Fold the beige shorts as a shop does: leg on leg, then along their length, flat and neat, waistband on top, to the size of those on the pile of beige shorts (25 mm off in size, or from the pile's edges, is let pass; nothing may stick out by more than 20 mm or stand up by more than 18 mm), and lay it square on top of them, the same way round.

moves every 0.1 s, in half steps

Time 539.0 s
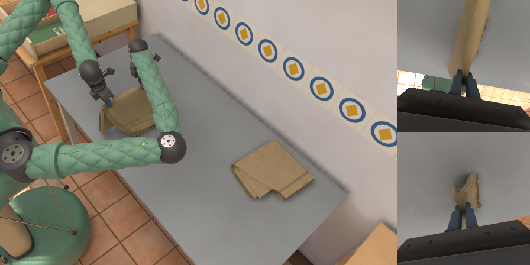C552 R458787544505600494567492426010e491746429 L424787513521598508567491426010e349710615

R535434456506500504500e501494450 L535436456508500505500
R528434468504500504500e498490466 L528434468506500504500
R522438477504500504500e498490472 L522436475504500504500
R522442477506500504500 L522442475504500504500
R524452471506500504500 L524452471506502504500
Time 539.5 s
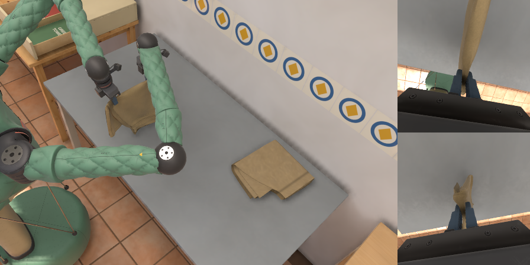C552 R466771535501600499567499426010e490742416 L432771504516598513567499426010e356700603

R530466466504504502500 L528466468504504502500
R534474464500510500500 L532476468502510500500
R538478464498512500500 L534480472500512500500e532508474
R540480469500512500500 L536480474500512500500e532508476
R544480467500512500500 L538480476500512500500e534512474
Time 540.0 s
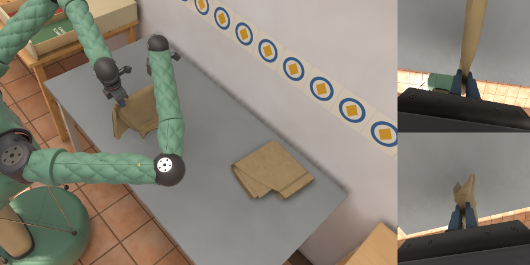C552 R477766525499600500560501420009e490743406 L442765495516598513560500420010e364699594

R548480467500512498500 L540482477500512498500e534514476
R550482467500512498500 L542484477500512498500e534518476
R552484467500512500500 L545484479500510500500e536518474
R554486469500510500500 L547486483500510500500e536520474
R556486470500510498500 L547486485500512498500e534518474
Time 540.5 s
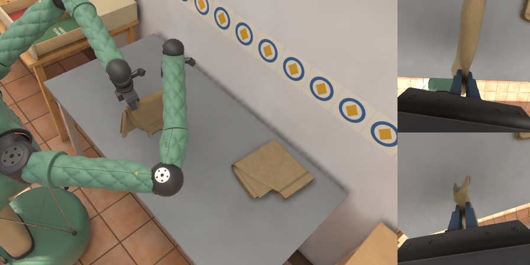C552 R493762516499600500552501414009e488743397 L455762490517598511551500414010e371701587

R556488472500510498500 L547488485500510498500e534520474
R556488472500510498500 L549488485500510498500e536520472
R558488472500510500500 L547488487500510500500
R558488472500510500500 L547490489500510500500
R556492474498510498500e499504492 L547492491500510498500
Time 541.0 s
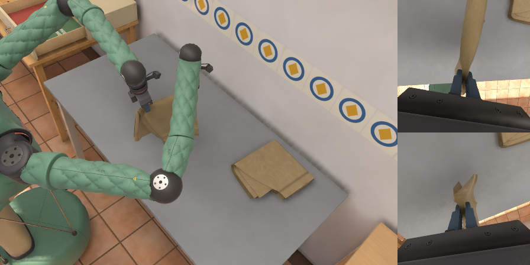C552 R509760508499600500543501410009e487744391 L469760486518598509543500410010e379703580

R556492474498508498500e498502494 L547494491500508498500
R554490475500508500500e500504498 L543492493500508500500
R552492477500508500500 L541492491500508500500
R550494477500508498500 L541494493500508498500
R545496479500506498500 L536496494500506498500
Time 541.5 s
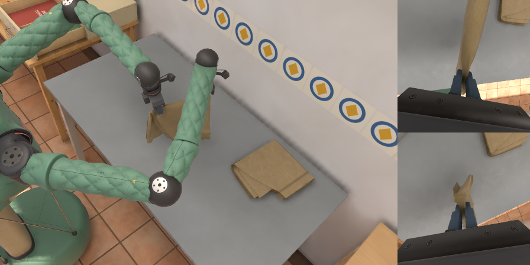C552 R525760501500600500536500407009e486744388 L482760484519598507536500407010e385707574

R543494481500506498500 L534496496500506498500
R537494484500506498500 L530496496500506500500
R521494491 L514496497
hold
L496494502
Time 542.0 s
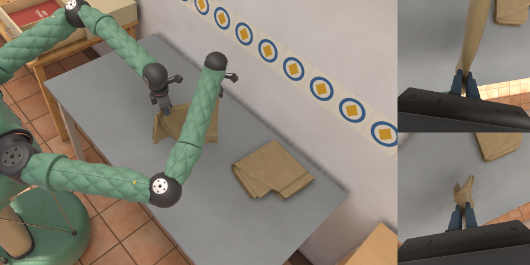C552 R532760499500600500534500406009e486745388 L488760483519598507533500406010e388709570

hold
hold
hold
L496496500
R496494502 L494494502
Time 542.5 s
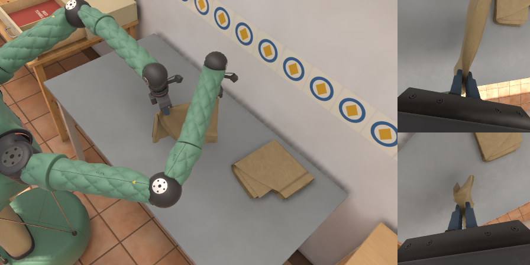C552 R532760499500600500534500406009e486745388 L488760483519598507533500406010e388709570

hold
hold
hold
hold
hold
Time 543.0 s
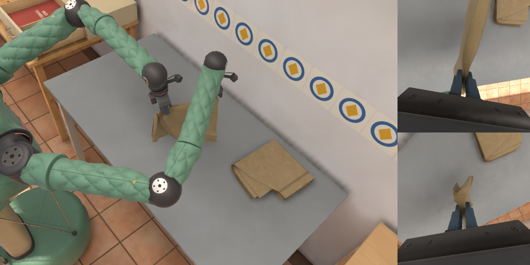C552 R531759499500600500534500406009e486745388 L487759483519598507533500406010e388709570

hold
hold
hold
hold
hold
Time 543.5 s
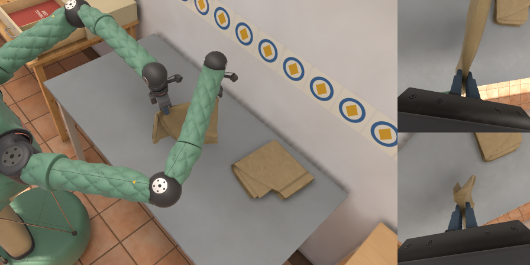C552 R531759499500600500534500406009e486745388 L487759483519598507533500406010e388709570

hold
hold
hold
hold
hold
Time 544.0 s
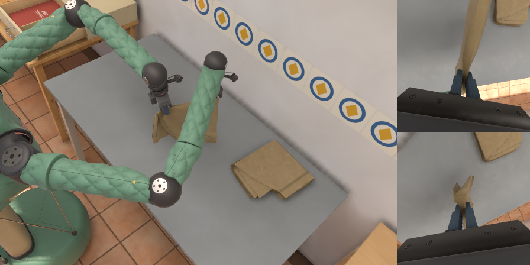C552 R531759499500600500534500406009e486745388 L487759483519598507533500406010e388709570

hold
hold
hold
hold
hold
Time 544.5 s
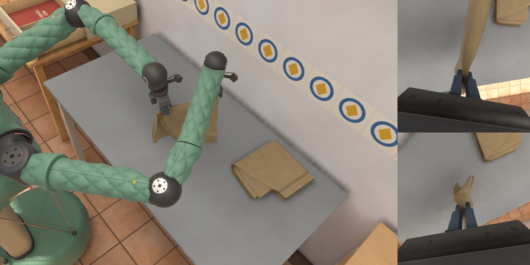C552 R531759499500600500534500406009e486745388 L487759483519598507533500406010e388709570

hold
hold
hold
B500498500
B500495501
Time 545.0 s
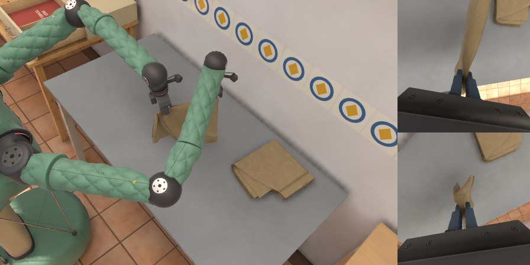C552 R532759499500600500534500406009e487745388 L488759483519598507533500406010e388709570

R498496500 B500492502
B500489502
B500487503
B500484504
B500481504
